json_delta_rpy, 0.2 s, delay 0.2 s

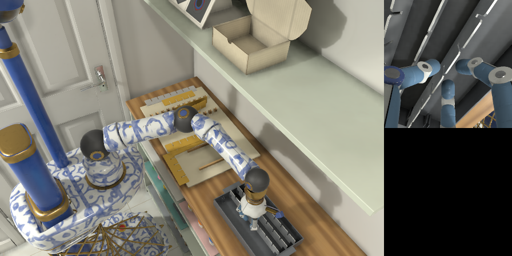R 393 -486 49, 5 -2 -100, -99 11 -5, 23, tips 0 -20 146, 17 10 146, -17 10 146. Base. Camera -113 -831 1126, 41 56 -72, 80 -60 -1

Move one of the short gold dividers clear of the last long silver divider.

{"arm": {"position": {"x": 2.3, "y": 11.1, "z": 27.6}, "rotation": {"roll": 0.0, "pitch": 0.0, "yaw": 5.0}}}
